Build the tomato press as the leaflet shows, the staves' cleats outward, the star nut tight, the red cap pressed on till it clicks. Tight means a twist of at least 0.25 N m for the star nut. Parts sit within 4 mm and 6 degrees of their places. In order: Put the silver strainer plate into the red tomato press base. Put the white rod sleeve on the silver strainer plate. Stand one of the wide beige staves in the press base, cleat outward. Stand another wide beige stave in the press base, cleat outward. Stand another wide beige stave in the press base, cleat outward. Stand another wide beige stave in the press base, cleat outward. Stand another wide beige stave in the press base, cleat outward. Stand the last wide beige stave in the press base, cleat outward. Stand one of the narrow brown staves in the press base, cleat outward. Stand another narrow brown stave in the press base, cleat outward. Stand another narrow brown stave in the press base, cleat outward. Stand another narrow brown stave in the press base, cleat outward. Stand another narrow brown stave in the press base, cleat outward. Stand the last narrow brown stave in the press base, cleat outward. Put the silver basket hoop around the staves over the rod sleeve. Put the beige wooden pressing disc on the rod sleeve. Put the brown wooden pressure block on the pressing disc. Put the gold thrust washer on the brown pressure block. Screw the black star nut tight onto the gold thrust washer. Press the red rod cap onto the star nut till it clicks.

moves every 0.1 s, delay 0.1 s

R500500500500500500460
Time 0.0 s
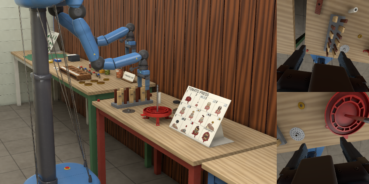C514 R506673966500600500549500413094e429624945 L482636999500600500549500413094e409602999

R497504503501501498460 L498503505502499497500
R494510509503502496460 L496507513505498492500
R488517516504503492500 L485505523507495489500
R483524523506504488469 L469498533507492488500
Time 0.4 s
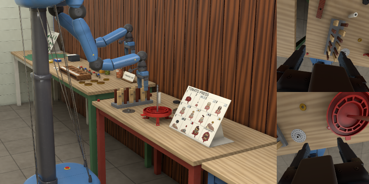C514 R504677969507600503546500411064e423626944 L479638999510599506552500415094e402608999

R478530529508506484500 L456493538507490489500
R476534533509507481500 L450491539507489490500
R475536535509507480500 L448490539507489492500
R475537535509507480500 L449489538508489493500
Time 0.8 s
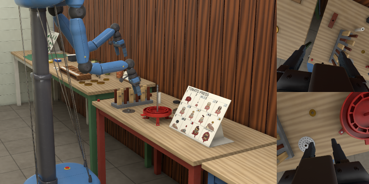C514 R494691984533593513537499407048e404629939 L458634999523595519565499424094e384619999

R477535532508507481500 L450489538508489493500
R479533529507507482500 L449489539507489494500
R481529526506506484500 L448489540508489494500
R483524522504504487500 L448489540508489494500
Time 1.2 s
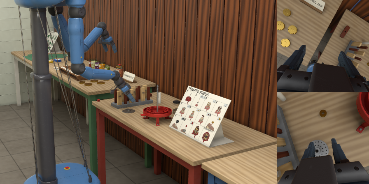C514 R485705996558580516527500404048e397629935 L436629999529589534577499436094e370624999

R488519516503502491500 L448489539508489495500
R493516509502501495500 L447488539508489495500
R497511504501501498500 L448488538509489496500
L451489537509489496500
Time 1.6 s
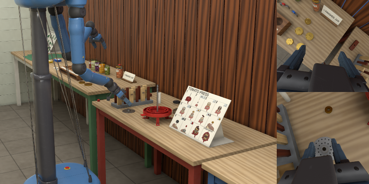C514 R481712999566573517525500403048e399629937 L413623999530582549586499449094e360626999

L456490532507491497500
L463492527506493498500
L474494520505494498500
L483496513504496499500
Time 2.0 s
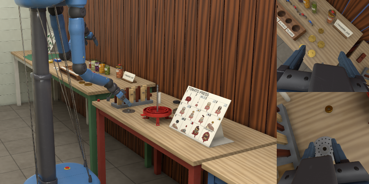C514 R481712999566573517525500403048e399629937 L397619999527575560591499460094e356626999

L491498507502498500500
hold
L500501500
L500501500
hold
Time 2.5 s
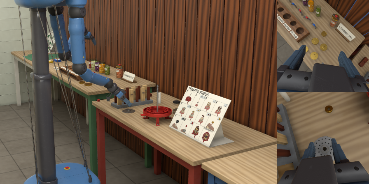C514 R481712999566573517525500403048e399629937 L394619999526574562592500461094e355626999

hold
R500507500
R501514500
R500519500
R500520500
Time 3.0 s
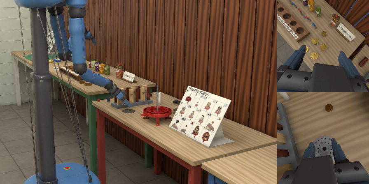C514 R481716999566573517525500403048e402629940 L394619999526574562592500461094e355626999

R500516500
R500510500
hold
R499502500
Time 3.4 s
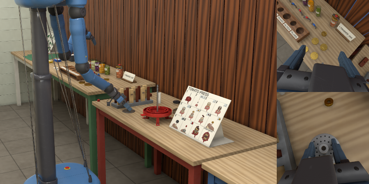C514 R481722999566573517525500403048e404629943 L394619999526574562592500461094e355626999

R500501500
hold
hold
hold
R500500500500500499460
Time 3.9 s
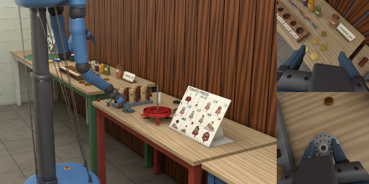C514 R481722999566573517525500403048e404629943 L394619999526574562592500461094e355626999

R500500499500500499460
R499501499500500500460
R500501500500500500462
hold
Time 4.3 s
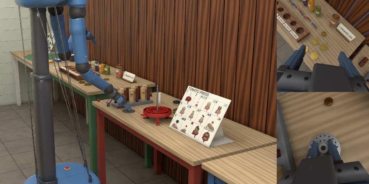C514 R481722999566573517525500403028e404629943 L394619999526574562592500461094e355626999

R500501500
hold
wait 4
R501490499
R503477497
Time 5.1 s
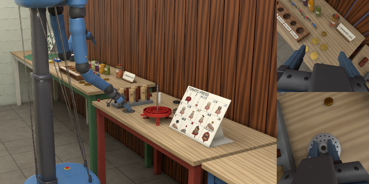C514 R481722999567573517525499403027e403629942 L394619999526574562592500461094e355627999

R510464490501502500500
R517456481501503499500
R523452474500504498500
R528452470500505498500
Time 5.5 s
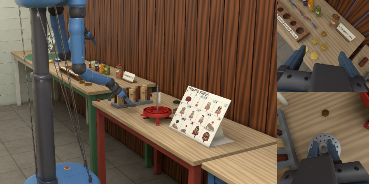C514 R487705995567573515522500402027e396629933 L394619999526574562592500461094e355626999

R530452470500505499500
R530453470500505499500
R529453469500505498500
R529453468499505498500
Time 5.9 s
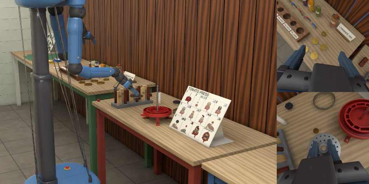C514 R499684982569572511515501401027e392629933 L394619999526574562592500461094e355626999

R530454468499505498500
R531455468500505498500
R531457467500505499500
R531461467500505499500
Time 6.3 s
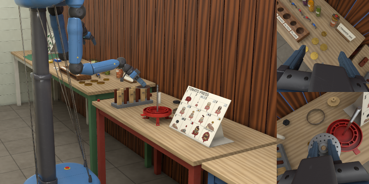C514 R512663967571570506508500400027e397629936 L394619999526574562592500461094e355626999

R531469468500504500500
R530479468499504501500
R528492469499504501500
R525502472500504502500
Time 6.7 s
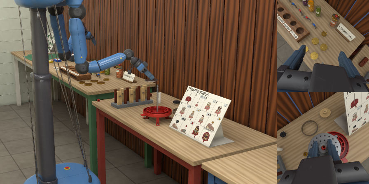C514 R525651953571571501502500400027e409629939 L394619999526574562592500461094e355626999

R518509480
R510511489500501501500
R503508496
hold
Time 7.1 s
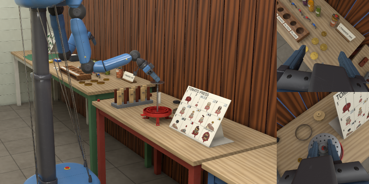C514 R532655945569573499499500400027e414628938 L395619999526574562592500461094e355626999

hold
hold
hold
R500502500
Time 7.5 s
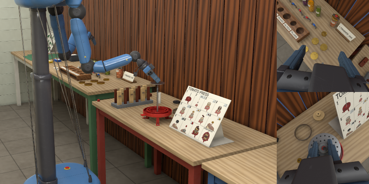C514 R532655945569573499499500400027e414628938 L394619999526574562592500461094e355626999

R500504500
R500505500
R500505500
R500505500
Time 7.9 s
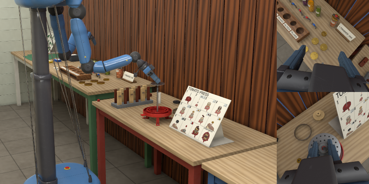C514 R532657945569573499499500400027e413628938 L394619999526574562592500461094e355626999

R500505500
R499505500
R499504500
hold
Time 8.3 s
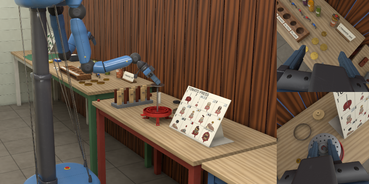C514 R532659945569573499499500400027e413628938 L394619999526574562592500461094e355626999

R500501500
hold
hold
R500506500
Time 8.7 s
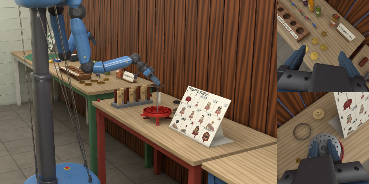C514 R532660945569573499499500400027e413628938 L394619999526574562592500461094e355626999

R500513500
R499517500
R499517500
R500517500
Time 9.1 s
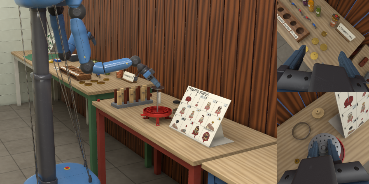C514 R532665945569573499499500400027e412628938 L394619999526574562592500461094e355626999

R500517500
R499517500
R499517500
R500517500
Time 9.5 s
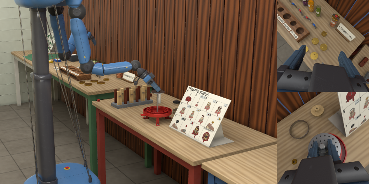C514 R532673945569573499499500400027e412628938 L394619999526574562592500461094e355626999

R500516500
R499516500
R499517500
R500517500
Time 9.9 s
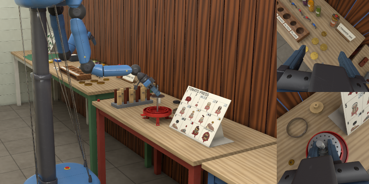C514 R532680945569573499499500400027e413628938 L394619999526574562592500461094e355626999

R500516500
R499516500
R499517500
R499518500
